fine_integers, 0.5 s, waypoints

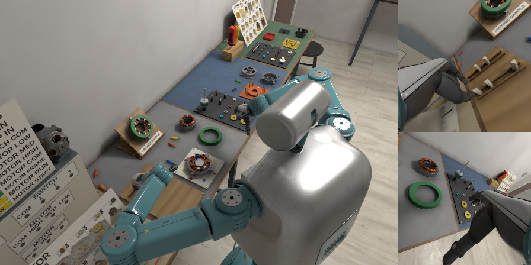R 466 -199 123, 0 0 -100, 92 -39 0, 96, tips 15 -32 111, 21 125 112, 4 125 112. L 441 347 82, 0 0 -100, -91 -42 0, 13, tips 15 -27 124, 15 -67 125, 6 -43 74. Base. Camera -190 556 1062, 56 -42 -71, -61 -80 0
46621,-19945,12310,-26180,-17314,44,9600,1513,-3157,11139,2115,12485,11169,398,12532,11200,44089,34657,8226,26440,-16961,35,1292,1511,-2718,12417,1526,-6670,12516,616,-4348,7396,0,0,0

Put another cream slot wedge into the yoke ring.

46670,-19917,12277,-26134,-17355,83,9600,1516,-3166,11136,2120,12481,11174,399,12514,11207,44182,34533,6333,25997,-17664,11,1265,1515,-2750,12417,1508,-6688,12535,613,-4347,7390,45,-22,4
